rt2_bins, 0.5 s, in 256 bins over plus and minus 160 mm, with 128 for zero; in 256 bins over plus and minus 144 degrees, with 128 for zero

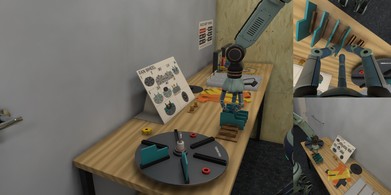R 293 -28 105, 1 0 -100, 16 99 0, 21, tips 0 -19 147, 16 9 147, -16 9 147. Base. Camera 269 1003 529, 36 -87 -34, -93 -37 -6

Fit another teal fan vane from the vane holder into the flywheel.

0 129 128 107 128 128 128 237 128 132 128 124 126 128 132 125 128 128 128 128
